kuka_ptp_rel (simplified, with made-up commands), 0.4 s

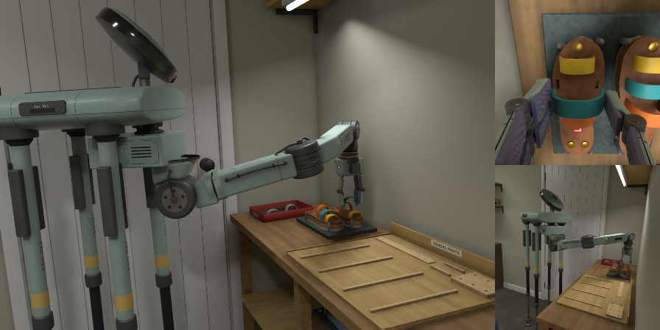R joints -5 103 -88 65 -80 97 -45, 724 388 903, 1 0 -100, -90 -43 -1, 55. Torso joints 600. Base. Camera 590 -1090 1259, -15 98 -15, 99 14 -6

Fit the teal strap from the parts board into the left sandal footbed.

PTP_REL {A1 0.41, A2 -1.22, A3 -0.68, A4 1.02, A5 -0.74, A6 -1.29, A7 0.37}
GRIP(42.9)
